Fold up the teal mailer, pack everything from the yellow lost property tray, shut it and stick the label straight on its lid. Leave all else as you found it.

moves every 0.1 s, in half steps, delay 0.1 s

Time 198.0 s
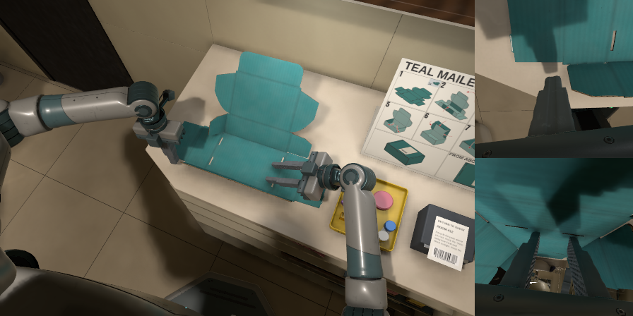C563 R505728352423555534460500408040e551703246 L432723360504599486597493476000e348647353

L559498482
L566498532498500500500
L566500562
L570500563
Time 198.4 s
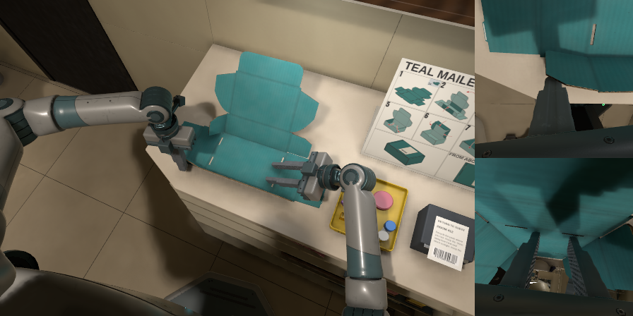C563 R505728352423555534460500408040e551703246 L441723358502599484597494478000e355649355

L581500547
L592500522
L592500496
L577500481
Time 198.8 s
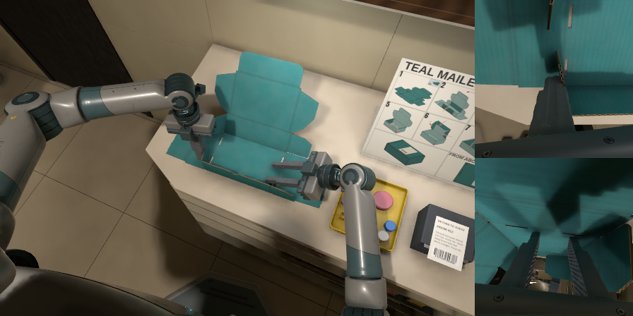C563 R505728353423555534460500408040e551703246 L453723365503599483597494478000e369650359

L531498488
L476500506
L431500519502502500500e437486494
L410498526504504500500e423480493
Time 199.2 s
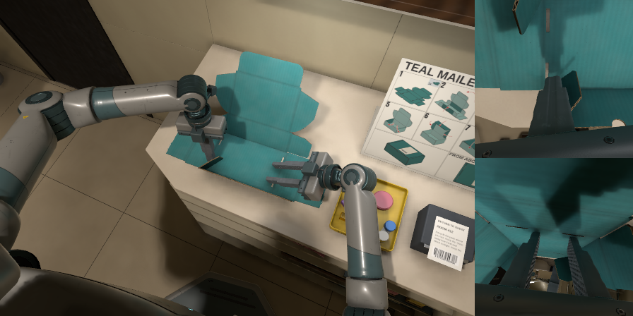C563 R505728352423554534460500408040e551703246 L459723364502599484597494478000e375651360

L405494543508508503500e427472495
L406490563513512507500
L409486576517518509500
L409486580519518509500
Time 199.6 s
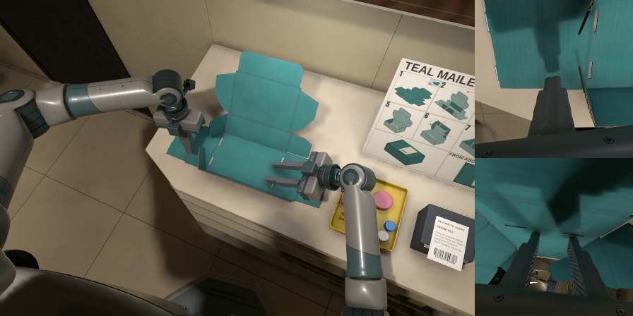C563 R505728352423555534460500408040e551703246 L442722373500599490596497473000e362646359

L409490578519518509500
L415500574519516507500
L436524557512512505500
L458546533506508504500
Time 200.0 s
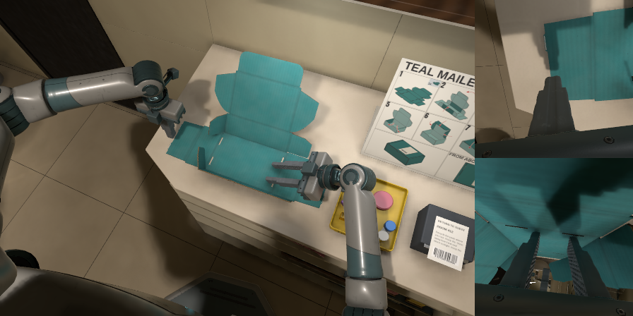C563 R505728352423555534460500408040e551703246 L427721386495600501593505463000e353641357

L481542513
hold
L500506500
hold
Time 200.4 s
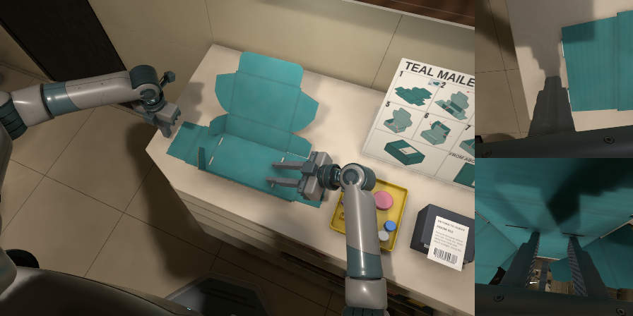C563 R505728352423555534460500408040e551703246 L423727389494600502592507460000e351643356

hold
L506512500
L510524501e514506503
L510526499
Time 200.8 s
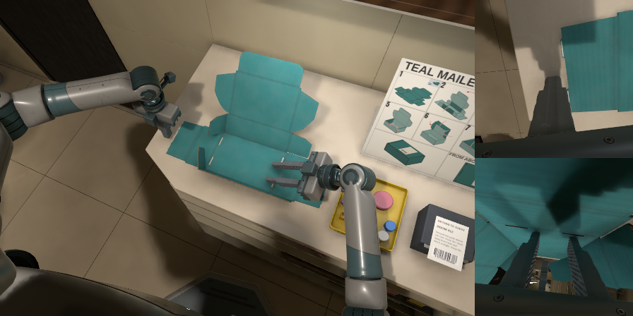C563 R505728352423555534460500408040e551703246 L423727389494600503592507460000e351644355

L510520499
L516510495
L520504493
L521504491
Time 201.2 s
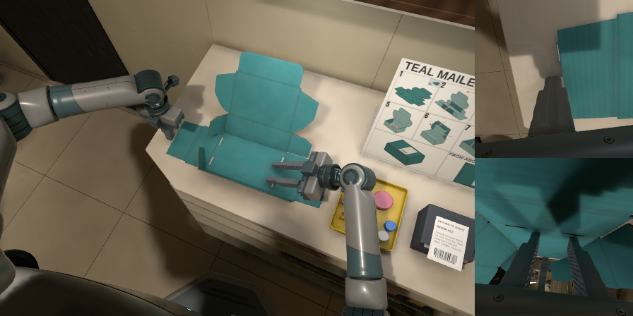C563 R505728352423555534460500408040e551703246 L425731389494600503592507461000e353645356

L518500493500500498500
L516484493497500490500
L517468491493500480500
L521460489483502461500
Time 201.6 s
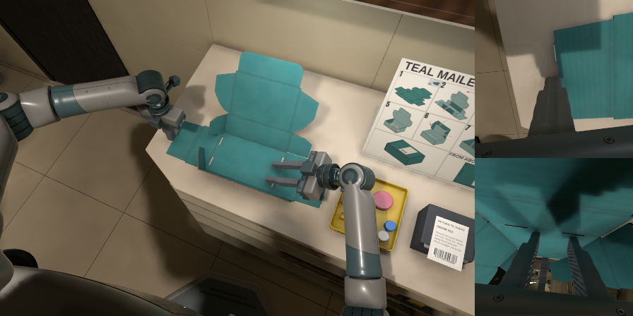C563 R505728353423555534460500408040e551703246 L426730389495600502592506461000e353645356

L527462488476502442500
L527474488471502430500
L525482488469500426500
L525492490469500426500
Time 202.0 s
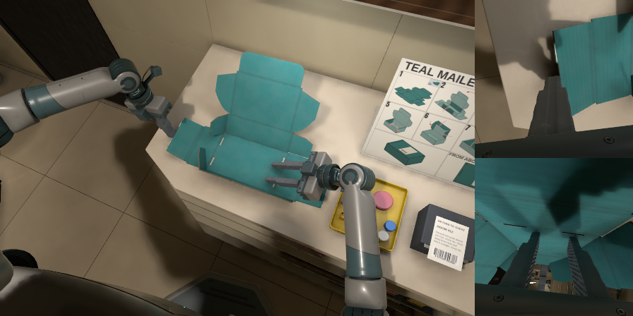C563 R505728352423555534460500408040e551703246 L428724388527596488588471462000e342645351

L527500490469500426500
L535514488473500430500
L545522481476498438500
L545498481483498459500
